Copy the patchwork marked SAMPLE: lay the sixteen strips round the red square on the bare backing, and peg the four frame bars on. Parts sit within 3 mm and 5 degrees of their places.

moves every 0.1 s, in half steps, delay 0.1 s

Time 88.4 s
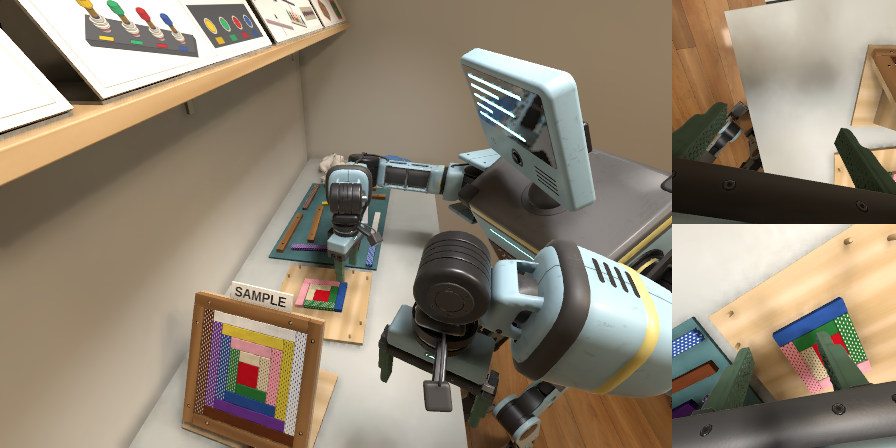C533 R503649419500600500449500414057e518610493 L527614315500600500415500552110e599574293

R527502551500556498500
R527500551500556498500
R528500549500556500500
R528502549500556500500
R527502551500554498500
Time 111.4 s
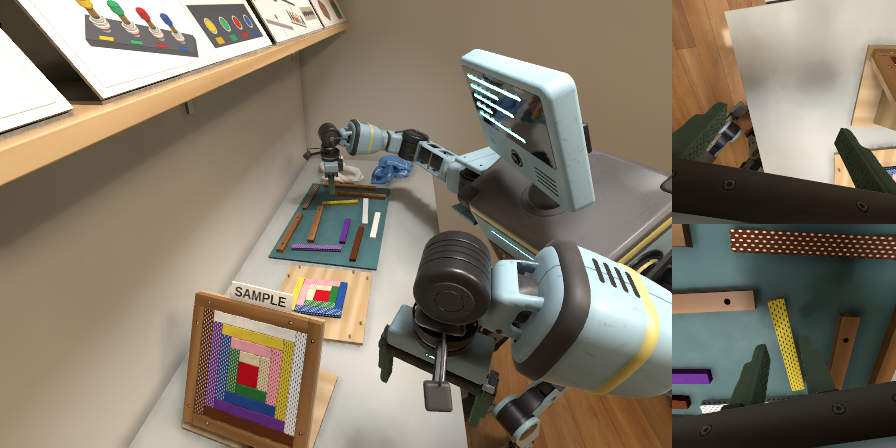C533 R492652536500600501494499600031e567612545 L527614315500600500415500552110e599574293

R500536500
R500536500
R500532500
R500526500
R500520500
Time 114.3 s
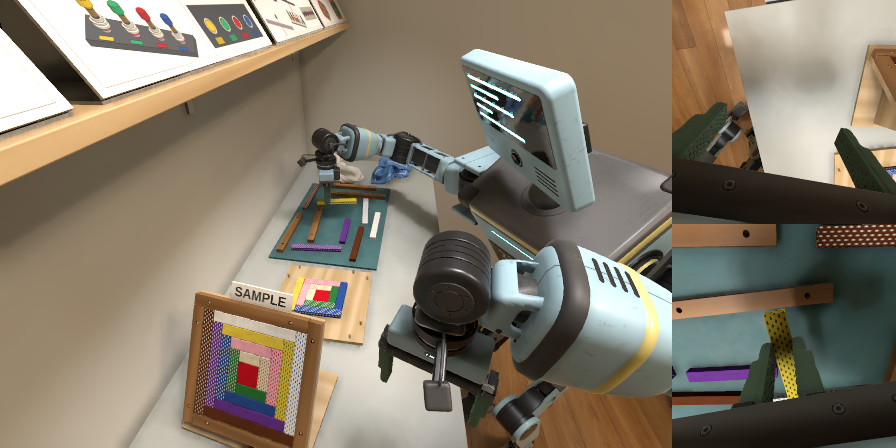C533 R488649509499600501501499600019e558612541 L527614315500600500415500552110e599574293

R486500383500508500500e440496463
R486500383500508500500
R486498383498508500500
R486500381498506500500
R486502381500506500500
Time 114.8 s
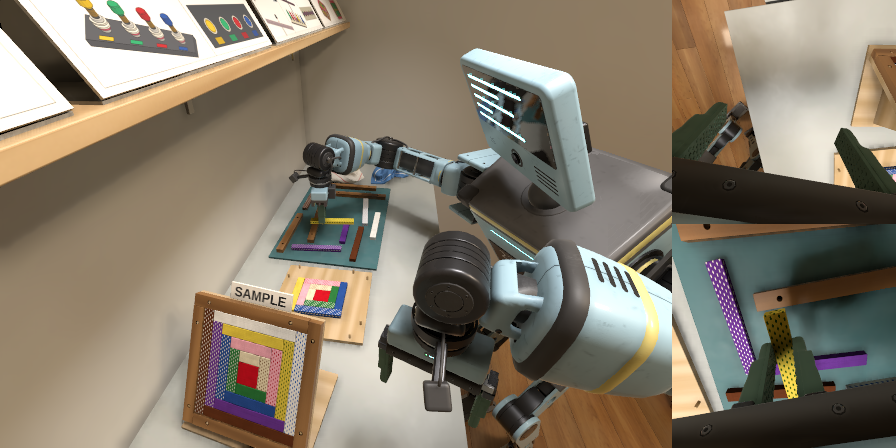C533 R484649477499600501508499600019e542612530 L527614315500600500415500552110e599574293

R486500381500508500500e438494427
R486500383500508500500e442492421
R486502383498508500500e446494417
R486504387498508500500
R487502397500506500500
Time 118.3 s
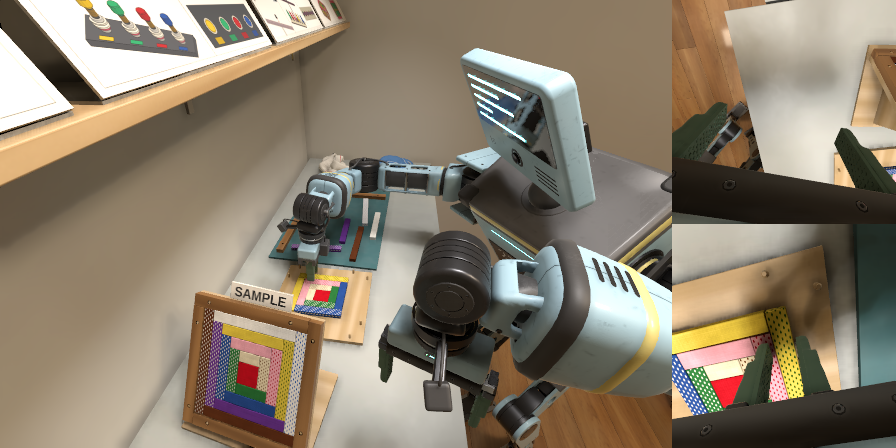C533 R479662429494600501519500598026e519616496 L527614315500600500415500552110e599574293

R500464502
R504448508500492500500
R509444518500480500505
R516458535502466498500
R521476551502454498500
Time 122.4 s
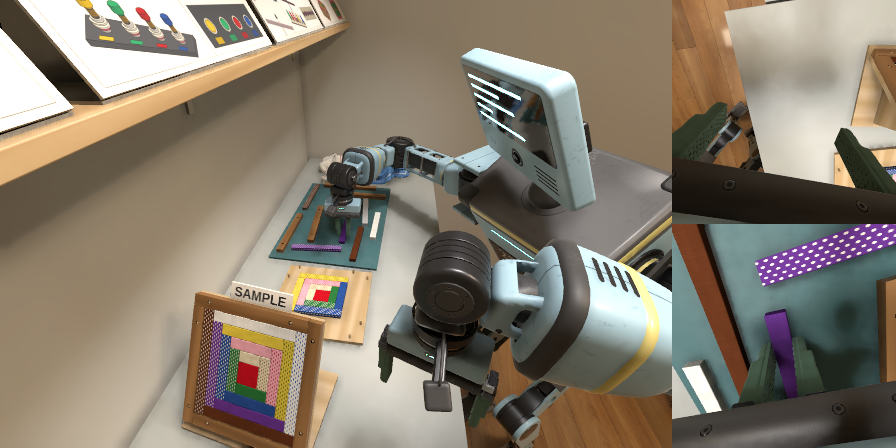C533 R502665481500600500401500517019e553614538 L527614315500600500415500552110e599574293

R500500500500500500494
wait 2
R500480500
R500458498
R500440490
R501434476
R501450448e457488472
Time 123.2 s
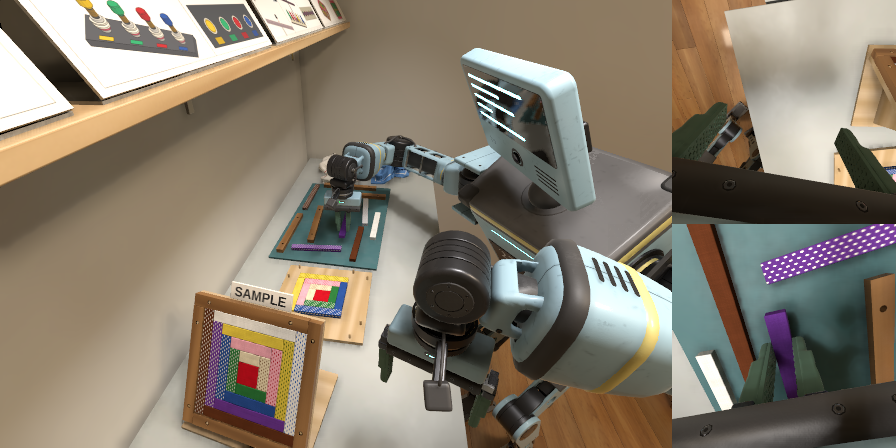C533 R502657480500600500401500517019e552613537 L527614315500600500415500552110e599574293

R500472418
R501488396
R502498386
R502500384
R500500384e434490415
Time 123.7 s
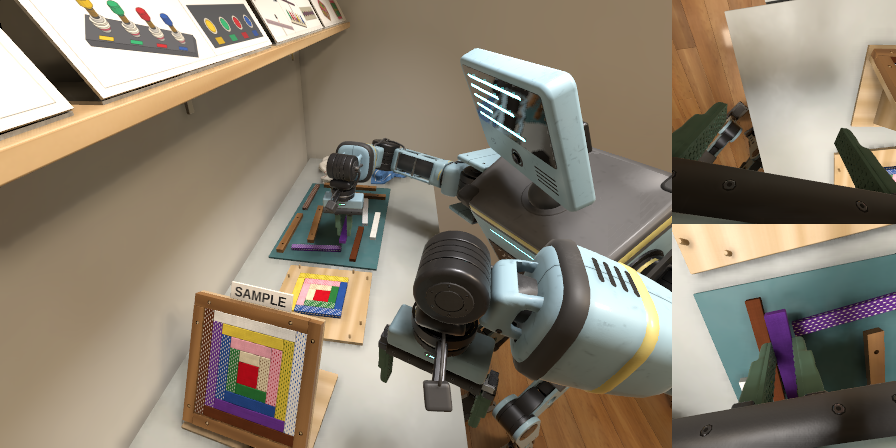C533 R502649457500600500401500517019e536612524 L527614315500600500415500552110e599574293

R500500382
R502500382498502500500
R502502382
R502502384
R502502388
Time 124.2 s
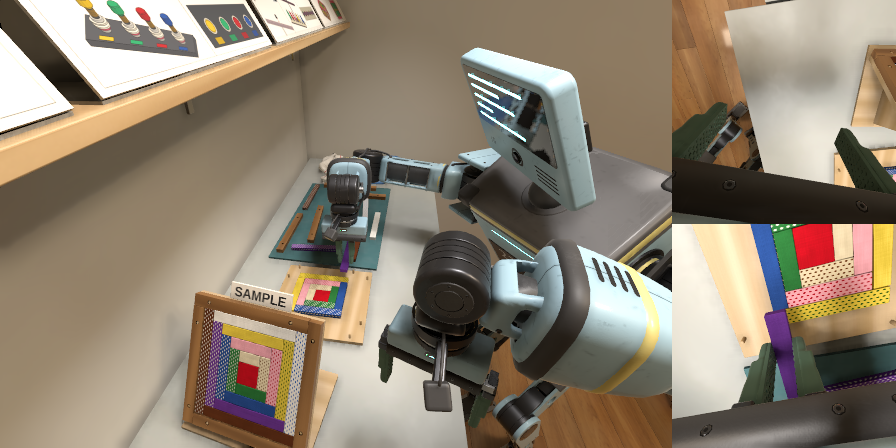C533 R502649425501600500402501518019e520611499 L527614315500600500415500552110e599574293

R501502398
R502502424
R500502454
R499500480
hold
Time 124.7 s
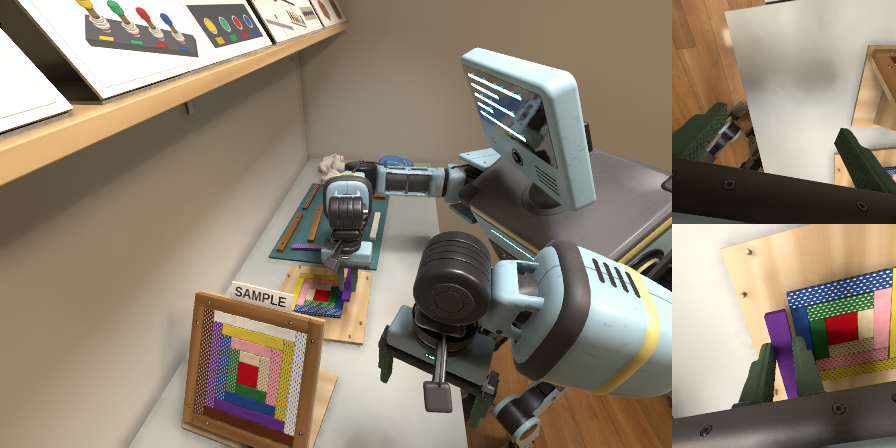C533 R503650402501600500402501518019e515611477 L527614315500600500415500552110e599574293

hold
R500510500498502500500e500500504
R500522500496502502500e501504512
R500530502496500502500
R500534502494500502500
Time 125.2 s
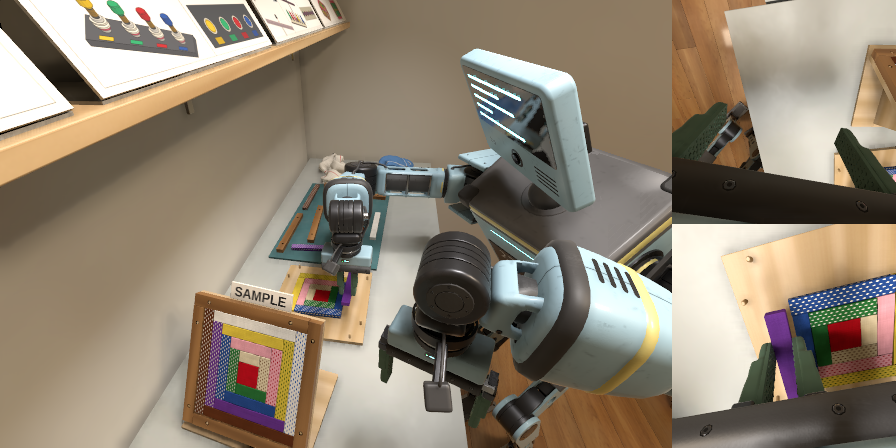C533 R503652401500600498402500519019e515611477 L527614315500600500415500552110e599574293

R500536500
R498530500496498500500
R500524500
R500518500
R498510500
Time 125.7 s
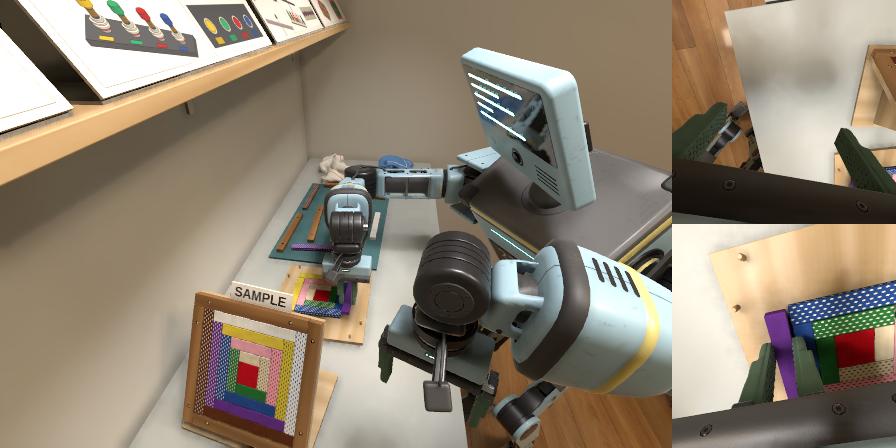C533 R503661401500600495402501518019e515616480 L527614315500600500415500552110e599574293

R496506500
R496504502
R496502502
hold
hold
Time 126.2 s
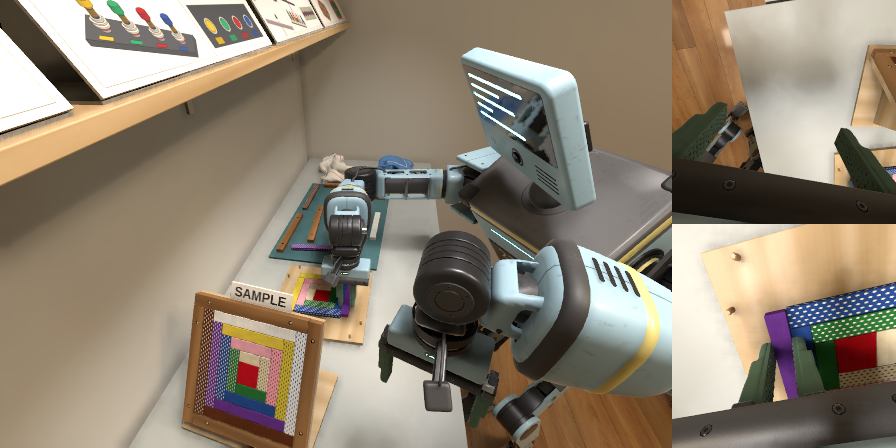C533 R502662402500600495402500518019e515616480 L527614315500600500415500552110e600574293

hold
R500500500500500502510
R500500500500500502507
hold
hold
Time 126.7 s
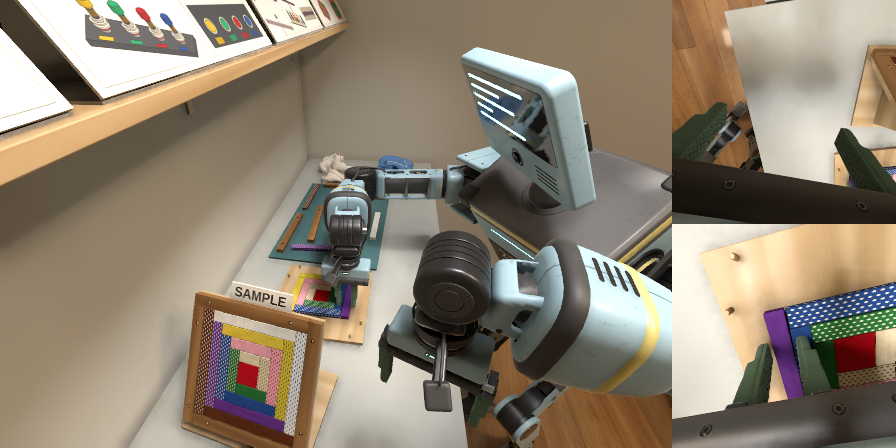C533 R502662402499600495402500518026e515616480 L527614315500600500415500552110e599574293

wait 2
R500484500
R500466502
R496448510500508498500
R489442523500518498505
R478456545502532498500
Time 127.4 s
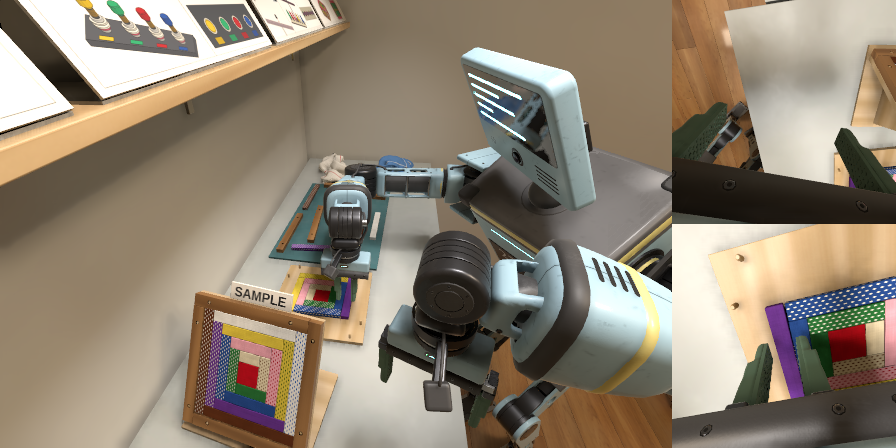C533 R501654403499600495403501522026e516612482 L527614315500600500415500552110e600574293

R467476564502544498500
R462492576502550498500
R460498580502552498500
R460500580502552498500
R460500580502550498500
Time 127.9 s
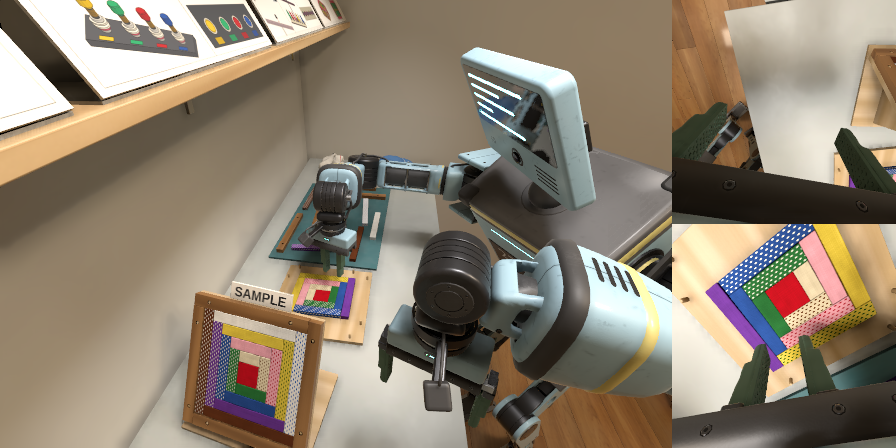C533 R492649422499600497421501561031e519611496 L527614315500600500415500552110e600574293

R458500580502550498500e520494549
R460500580502552498500
R460500580502552498500
R460500580502550500500
R458506582502550500500
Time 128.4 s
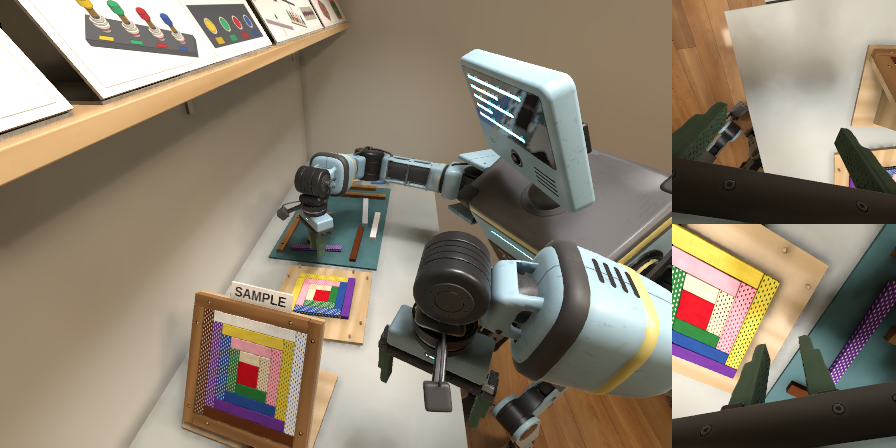C533 R482649441500600498454502589031e523611505 L527614315500600500415500552110e599574293

R460508580502552498500
R462512576502552498500
R465512568502548500500
R473510553502536502500
R482506533502524502500
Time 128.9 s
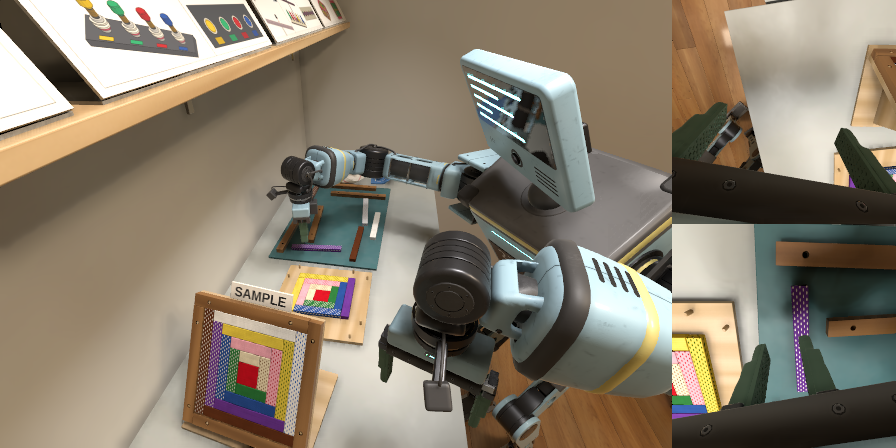C533 R471652462500600500500500600031e528612513 L527614315500600500415500552110e599574293

R491502516500512500500
hold
hold
R502516498
R502530498
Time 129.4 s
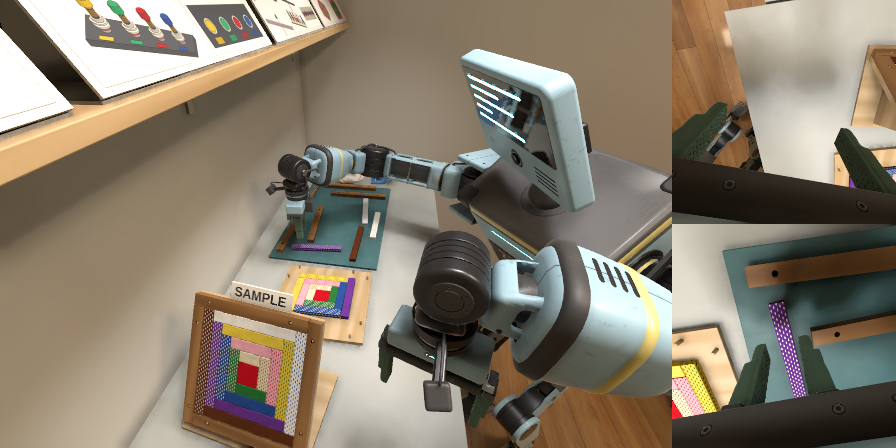C533 R469652467500600500511500599031e528612514 L527614315500600500415500552110e599574293

R502538498e502502504
R500536498e504506504
R500530498e502510502
R500528498
R500520500502500500500
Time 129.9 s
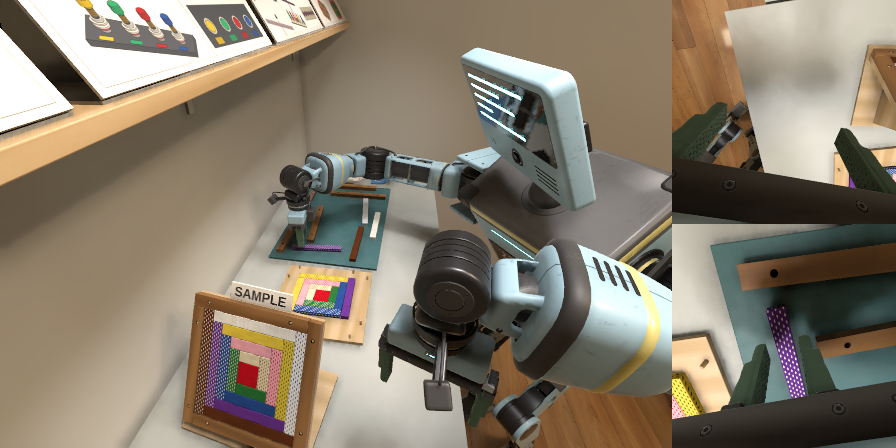C533 R469661466500600500511500599031e529614515 L527613315500600500415500552110e600574293

R500512500
R500508500
R500506500
hold
hold
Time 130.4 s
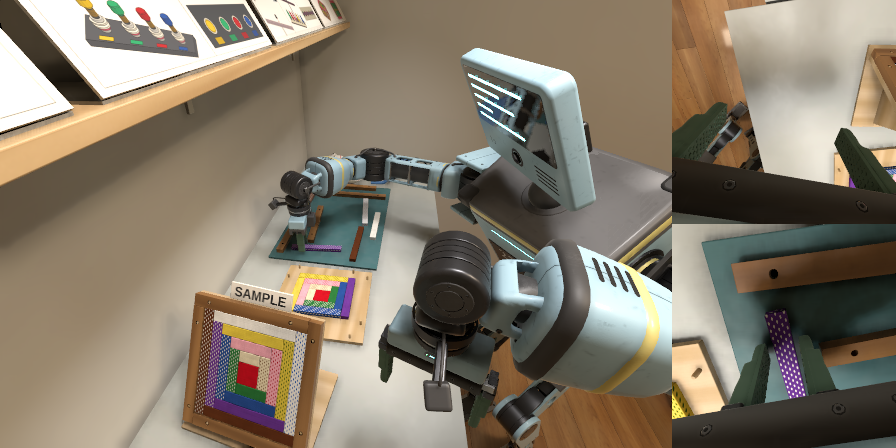C533 R469665466500600501511499599031e529616515 L527614315500600500415500552110e599574293

hold
R500500500500500500484
hold
hold
R500500500
hold
R500500500500500500494
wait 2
R500480500
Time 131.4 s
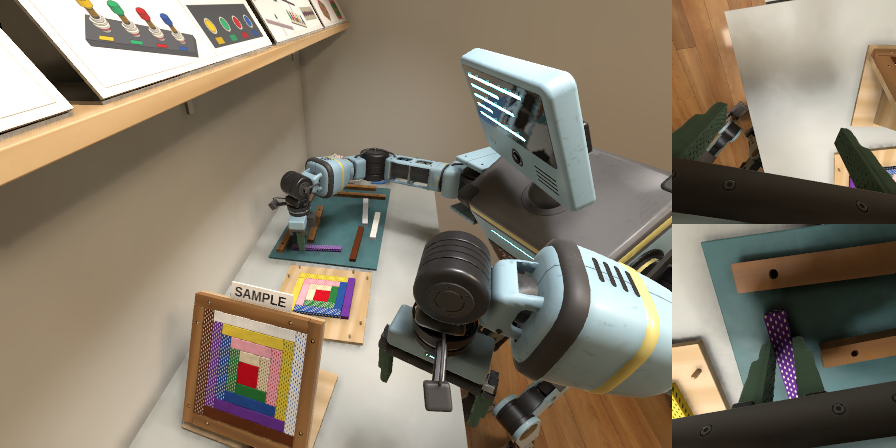C533 R469665466500600501511499599019e529616515 L527614315500600500415500552110e599574293

R500458498
R503438488
R503432474
R503450444500502500500
R502472412
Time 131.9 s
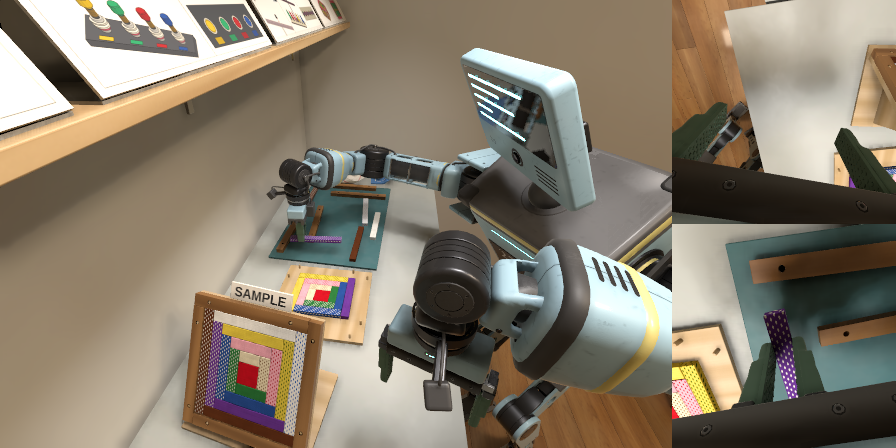C533 R469653464500600501511499599019e527612513 L527613315500600500415500552110e599574293

R504490388500502500500
R504496376500504500500e462490416
R504500374500504500500e466488410
R504500374498504500500
R506502372498504500500
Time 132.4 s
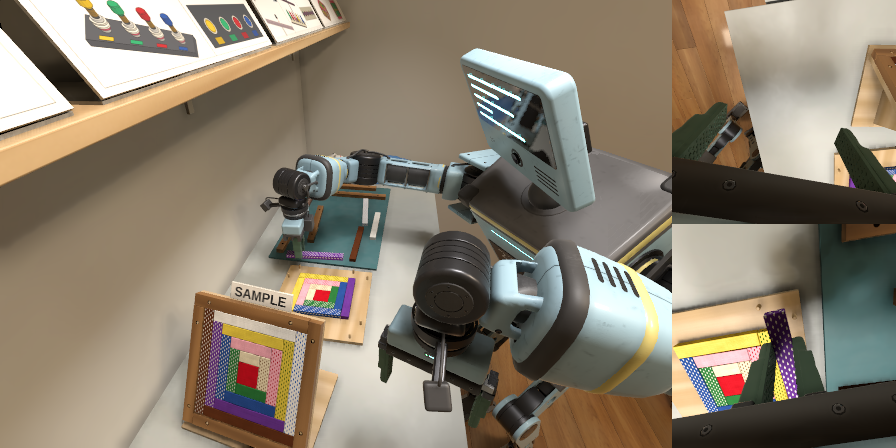C533 R470649434500600501514499599019e518609493 L527614315500600500415500552110e599574293

R506502374500504500500
R506502378
R505502390500504502500
R504502418
R503502448
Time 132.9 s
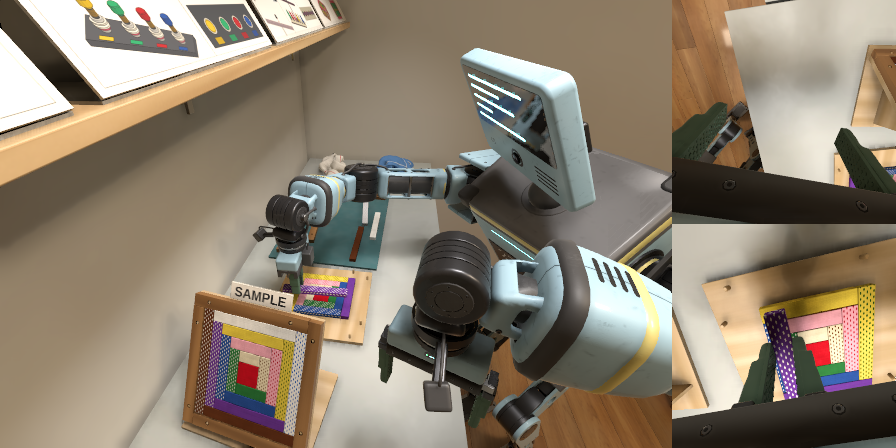C533 R472650401500600501517499598019e514608464 L527614315500600500415500552110e599574293

R499502478498500500500
R498500494
R500500500
hold
R500502500
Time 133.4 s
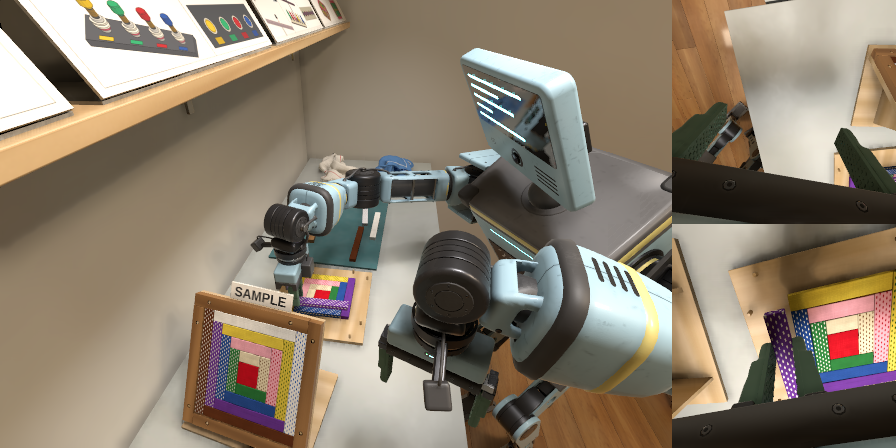C533 R472650394500600500518500598019e515608457 L527614315500600500415500552110e599574293

R500510500500502502500
R500522500502502504500
R498530502502500504500
R498532500500500504500
R500532500500500504500
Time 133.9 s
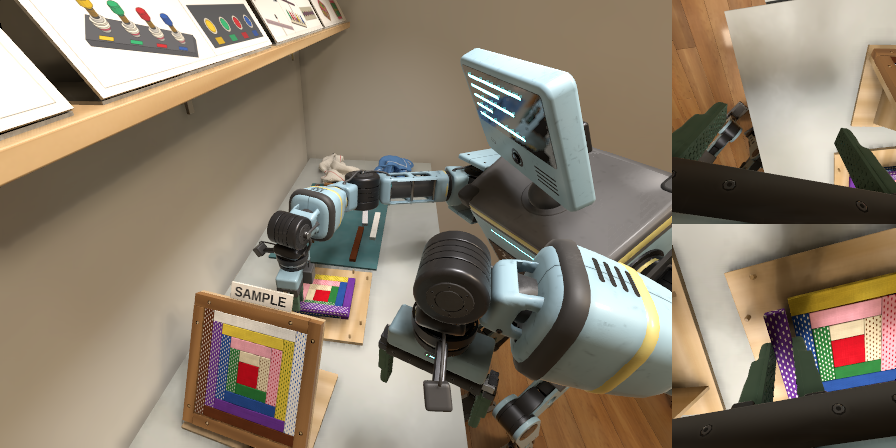C533 R472655394497600501519500598019e515610458 L527614315500600500415500552110e599574293

R500530500502500504500
R500524500
R500520500
R500512502
R500506502
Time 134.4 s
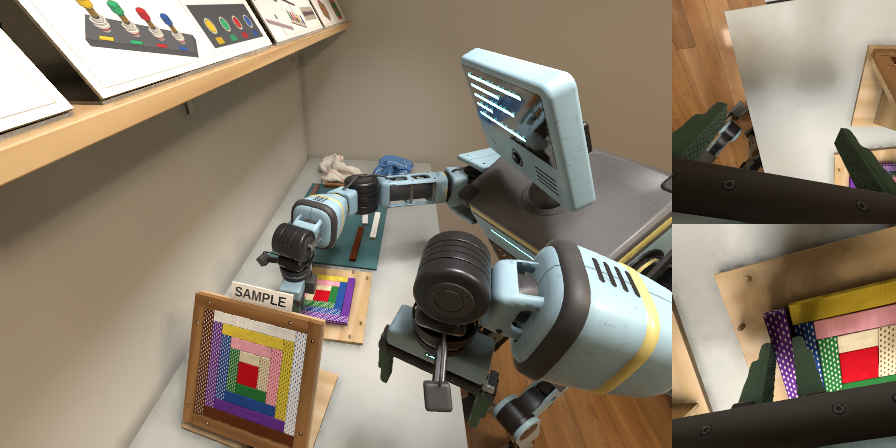C533 R472662394495600502519499598019e515613459 L527614315500600500415500552110e599574293

R500502504
hold
R500500502
hold
hold
R500500500500500500510
R500500500500500500507
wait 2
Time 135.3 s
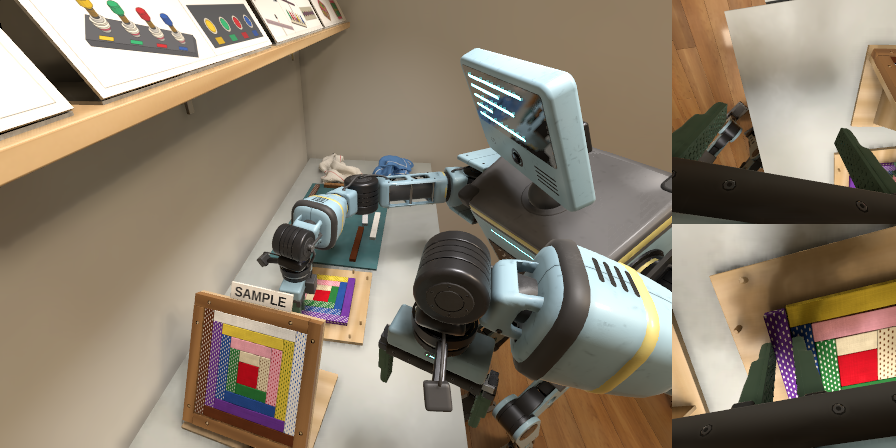C533 R472662395495600501519500598019e515614460 L527614315500600500415500552110e599574293

hold
hold
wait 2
R500484500
R502464502
R509448512500492500500
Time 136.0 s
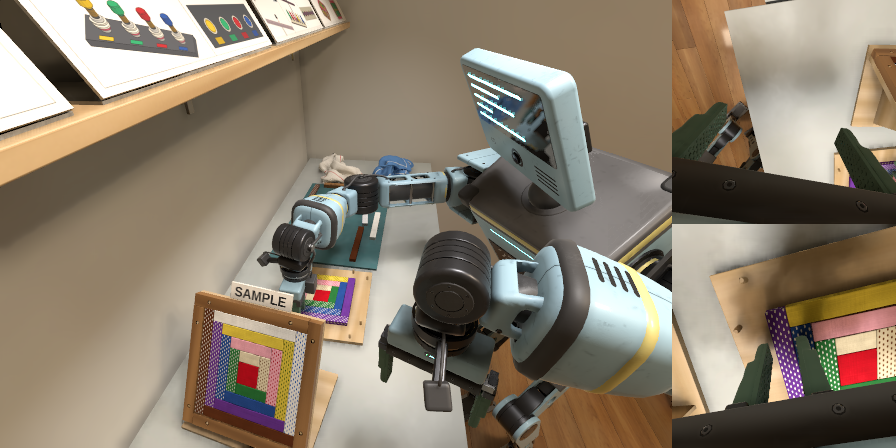C533 R472661395495600502519499598026e515613460 L527614315500600500415500552110e599574293

R519444529500484500505
R531456556500472500500
R546476580502460498500
R555490593502454496500
R559498597502452496500e519502611
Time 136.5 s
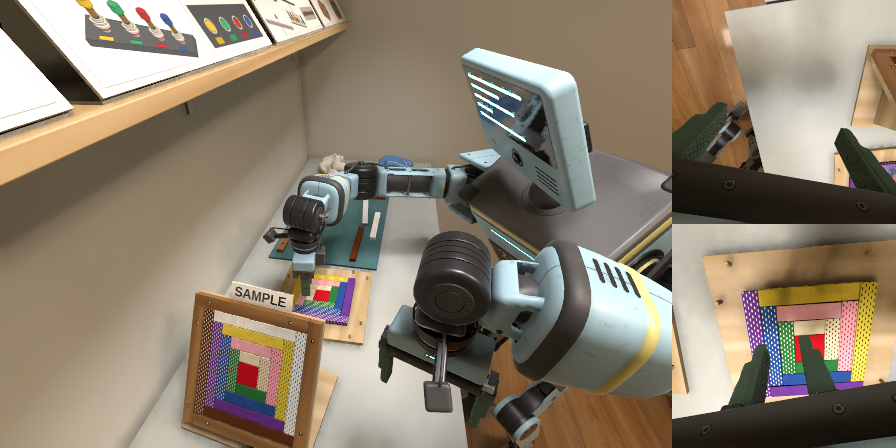C533 R479649406495600501499499600031e515609474 L527614315500600500415500552110e599574293

R561502599502452496500
R561502601502454498500
R561502601502454498500
R561502599502452496500
R561502599502452496500
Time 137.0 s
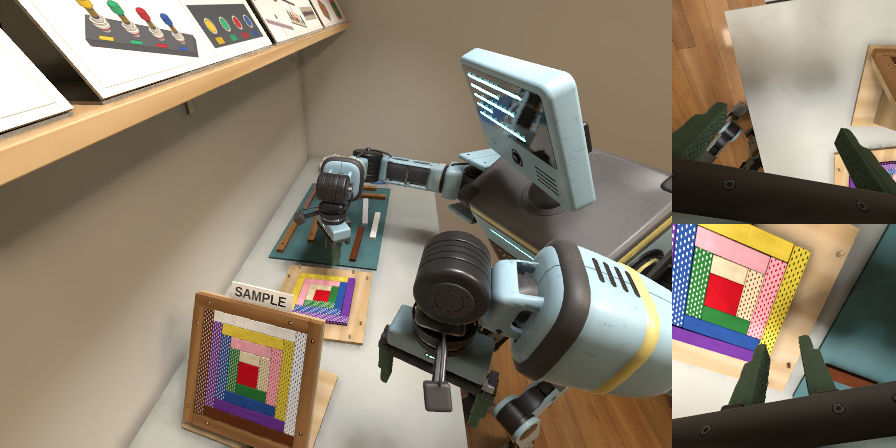C533 R497649435496600500452498588031e525611509 L527614315500600500415500552110e599574293

R561502599502452496500
R563502601502454496500
R561504599500454496500
R561506599500452496500
R561508599502452496500
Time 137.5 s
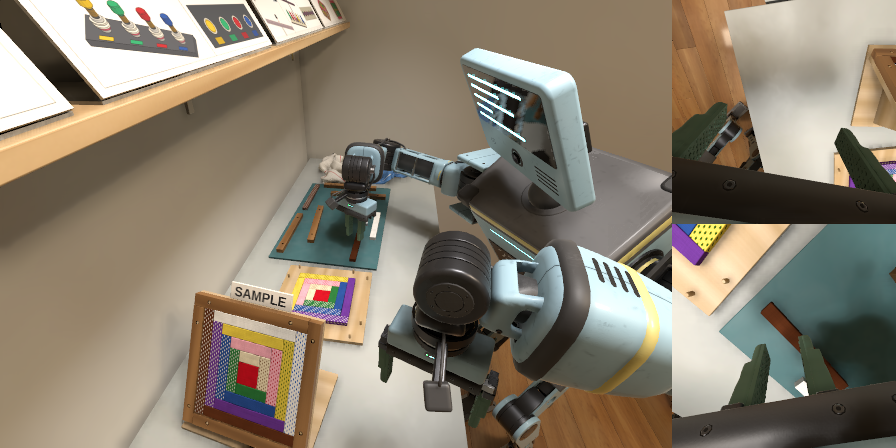C533 R511649460498600500422498563031e542612529 L527614315500600500415500552110e599574293

R559512595502454496500
R554512585500456498500
R539510564500466498500
R524506541500478498500e551504521
R511504519500490498500
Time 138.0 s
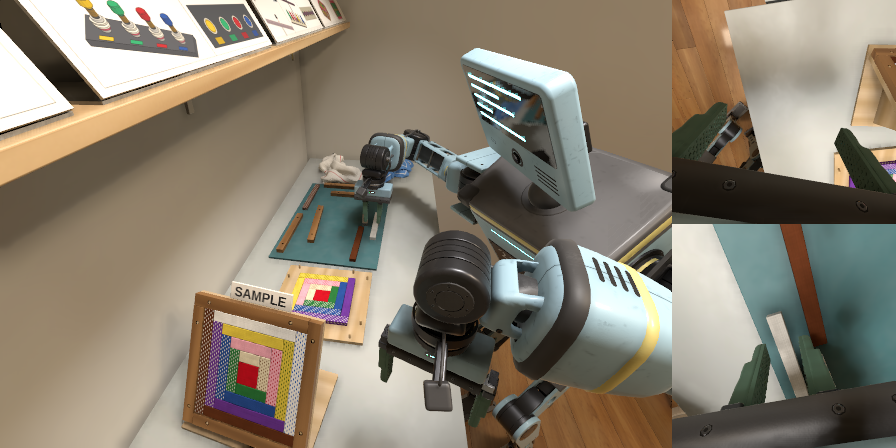C533 R526652483499600500404499527031e569611546 L527613315500600500415500552110e599574293

hold
hold
hold
R500514500
R500528500
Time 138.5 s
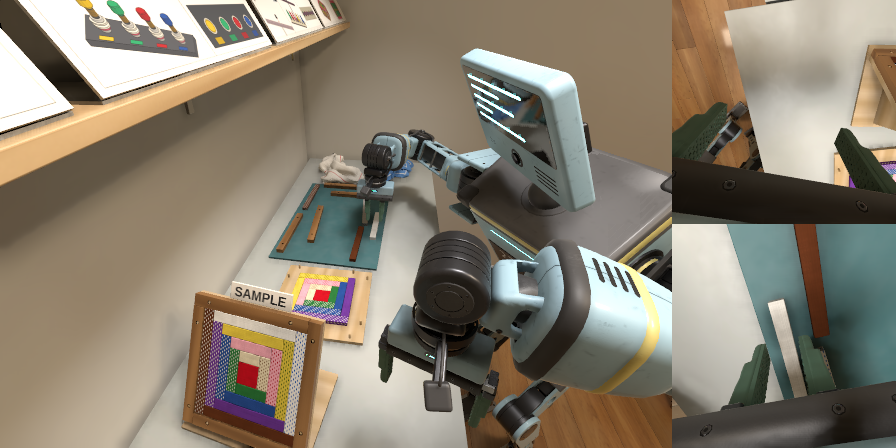C533 R527653485500600500403500523031e572612547 L527614315500600500415500552110e599574293

R500536498500498500500
R500536498
R500532500
R500526500
R500518500
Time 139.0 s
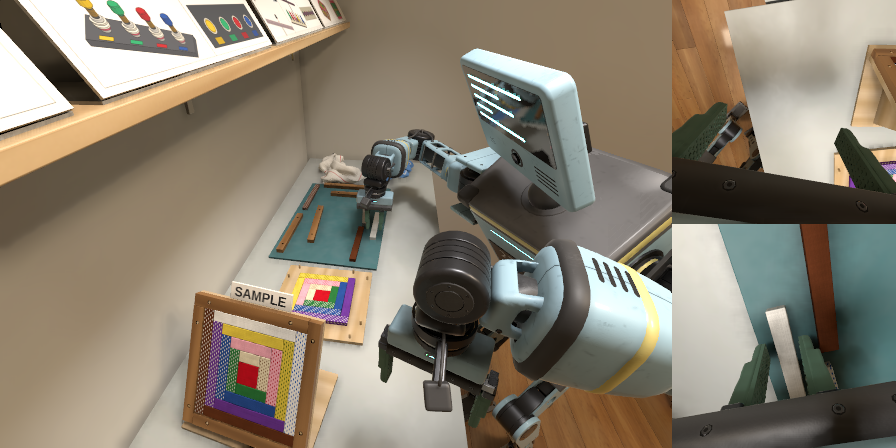C533 R527662485500600500402500522031e573612547 L527614315500600500415500552110e599574293

R500514500
R500508500
R500504500
R500502500
hold
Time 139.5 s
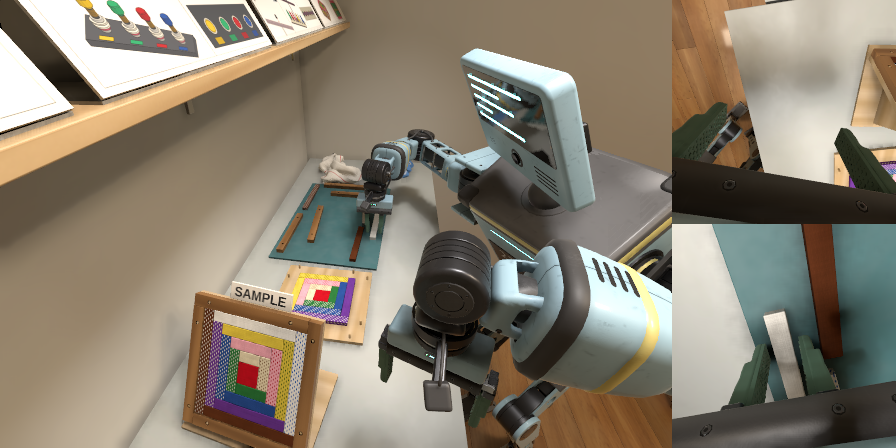C533 R527664485500600500402500522031e573612547 L527614315500600500415500552110e599574293

hold
R500500500500500500484
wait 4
R500500500500500500494
hold
hold
R500480500
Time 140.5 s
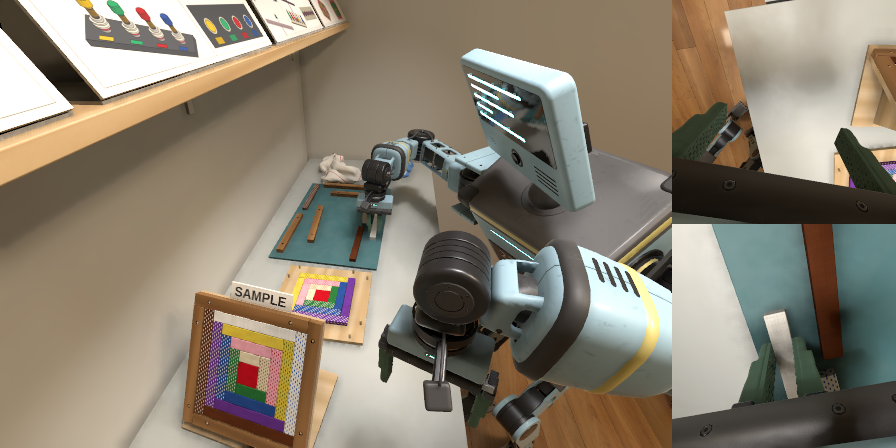C533 R527664485500600500402500522019e573612547 L527614315500600500415500552110e599574293

R500458498
R494440492
R485434483
R466450460
R447474437
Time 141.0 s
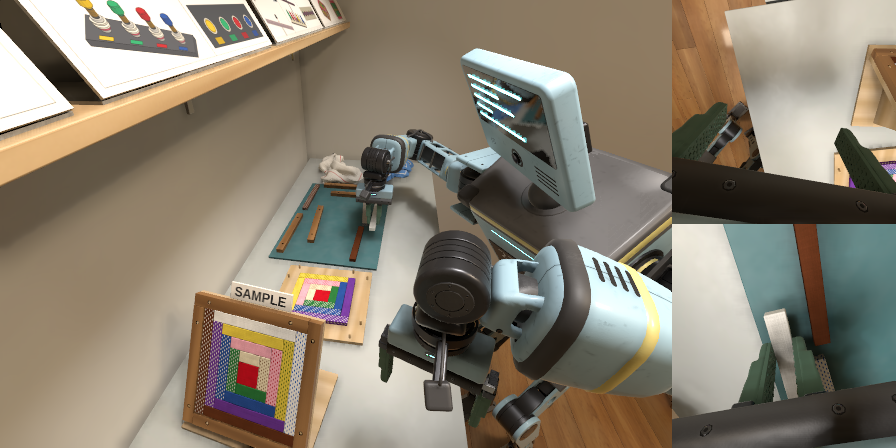C533 R526653483500600500402500522019e569611546 L527613315500600500415500552110e599574293

R434490421502498500500
R428496412e391500431
R424500408e400494421
R424500408
R424500410498498502500
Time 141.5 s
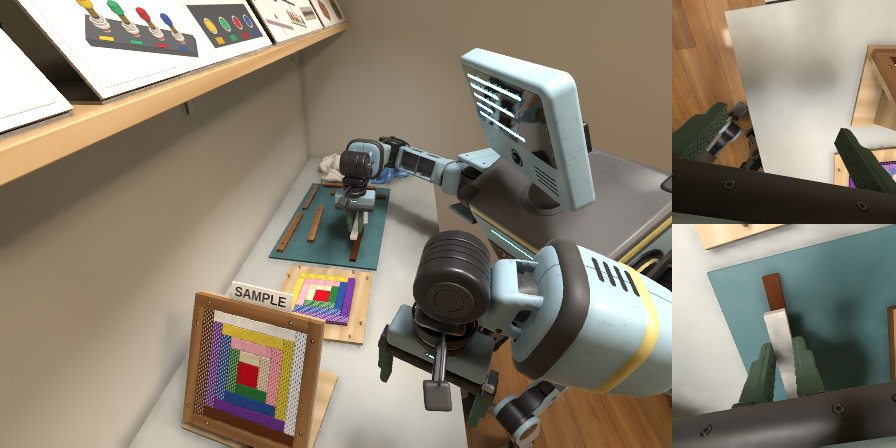C533 R509649462501600501402500521019e542612529 L527613315500600500415500552110e599574293

R424500410
R424500410
R424500410e443492401
R424500410500498502500e453488402
R424500410
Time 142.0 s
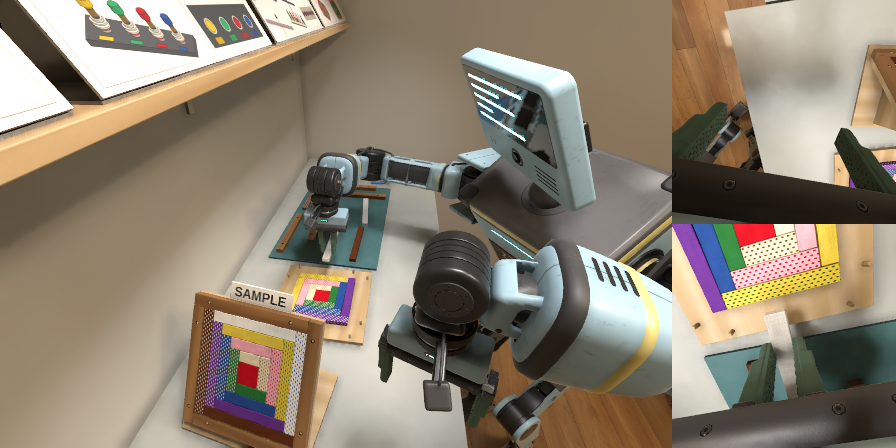C533 R488649437501600500402501520019e523611504 L527614315500600500415500552110e599574293

R424500410
R424504410
R426504414
R434504423500498502500
R451502443
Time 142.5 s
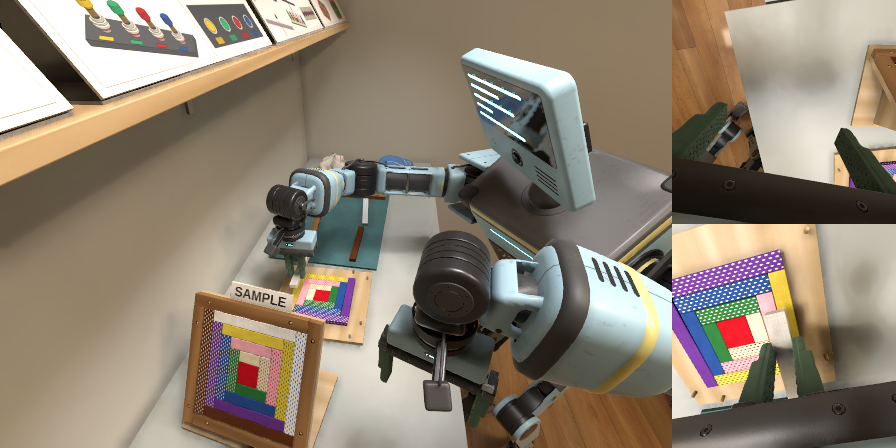C533 R469650413501600501402500519019e515609473 L527614315500600500415500552110e599574293

R468500464
R483500485
R492500498
hold
hold
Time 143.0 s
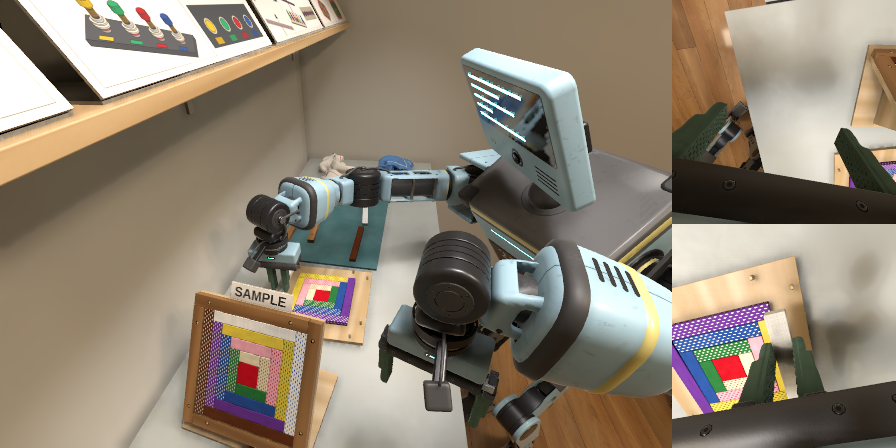C533 R461650404500600501402499518019e515607458 L527614315500600500415500552110e599574293

R500512502498500500500
R498522502496500500500
R498530502496500502500
R498532500494500502500
R500534500
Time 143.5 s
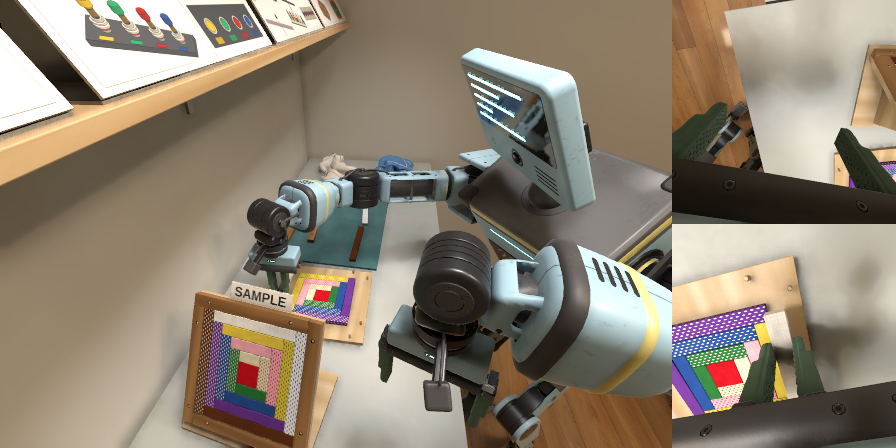C533 R461655404499600498402499518019e514611461 L527614315500600500415500552110e599574293

R500530500496500500500
R500524500
R500518500
R502512500
hold
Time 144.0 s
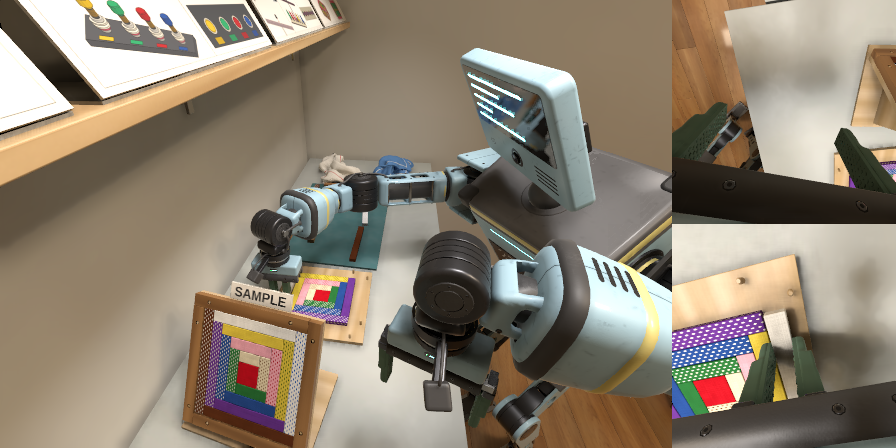C533 R461662404499600496402500518019e514614463 L527614315500600500415500552110e599574293

R504502500
hold
R502502500
hold
hold
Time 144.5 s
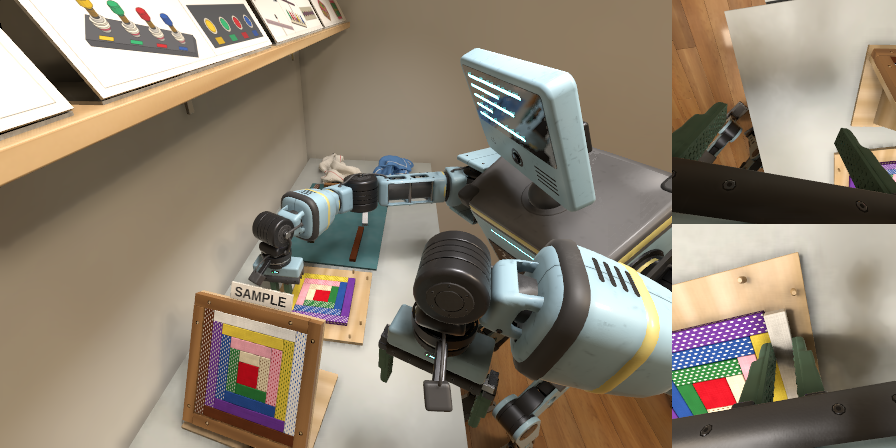C533 R461662404499600496402500518019e514614463 L527614315500600500415500552110e599574293

hold
R500500500500500502510
R500500500500500502507
hold
hold
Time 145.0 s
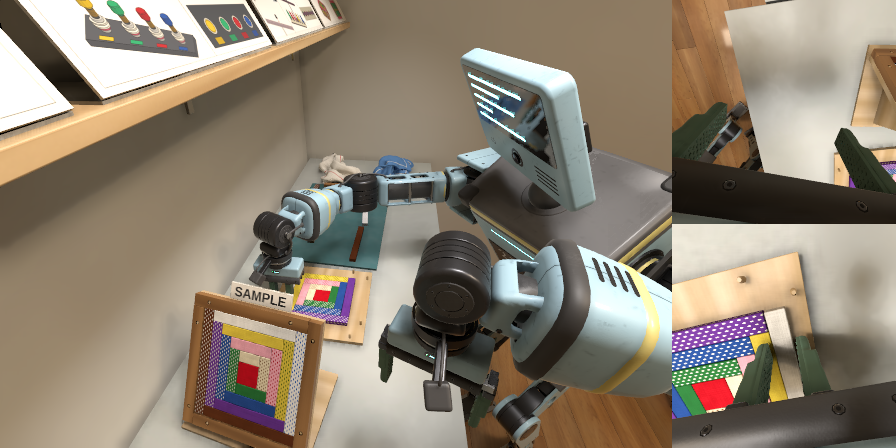C533 R461662405498600496402499518026e514615464 L527614315500600500415500552110e599574293

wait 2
R500484500
R502464502
R509446514
R518442533502500498505
R535456562
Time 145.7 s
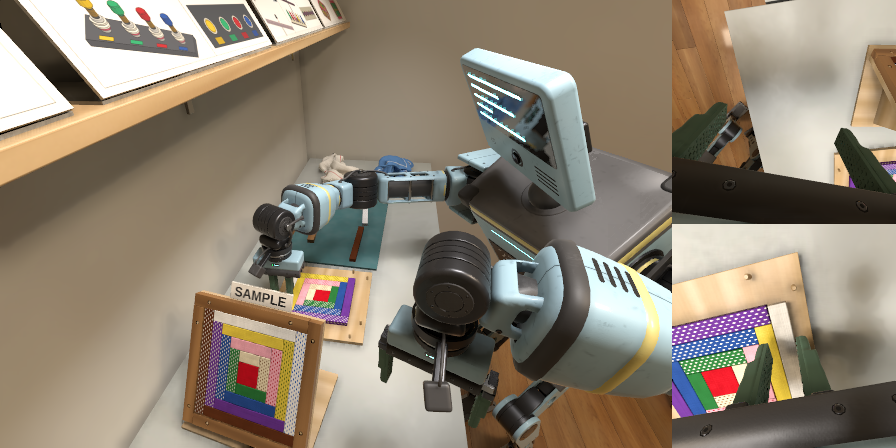C533 R463654407498600496402499518026e514610468 L527614315500600500415500552110e599574293

R552476587500498500500
R561492607500496500500
R564498613502496498500
R566500613e542502622
R567502611502498498500
